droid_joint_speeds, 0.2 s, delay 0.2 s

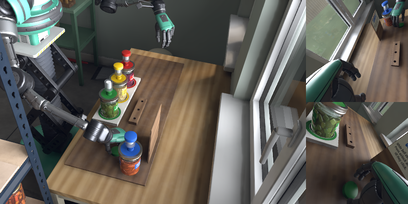R joints 38 42 -33 51 92 -66 -79, 529 -362 43, 2 3 -100, 50 87 3, 53, tips 15 13 125, 24 81 126, 6 81 126, -10 40 66, -22 39 60. L joints 51 31 -31 85 61 -80 -18, 578 160 269, 0 0 -100, -70 71 0, 38, tips 15 -20 124, 24 -73 125, 6 -73 125, -10 -40 66, -21 -39 60. Torso joints 355. Base. Camera 806 -1078 963, -14 74 -65, 97 25 7

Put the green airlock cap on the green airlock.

[0.02, -0.05, 0.00, -0.10, -0.01, 0.01, -0.06, 0.45, 0.000, 0.000, 0.000, 0.000, 0.000, 0.000, 0.000, 0.000, 0.000, 0.000, 0.000, 0.000, 0.000, 0.000, 0.000, 0.00, 0.00, 0.00, 0.00, 0.00, 0.00, 0.00, 0.60, 0.000, 0.000, 0.000, 0.000, 0.000, 0.000, 0.000, 0.000, 0.000, 0.000, 0.000, 0.000, 0.000, 0.000, 0.000, 0.000, 0.000, 0.000, 0.00]
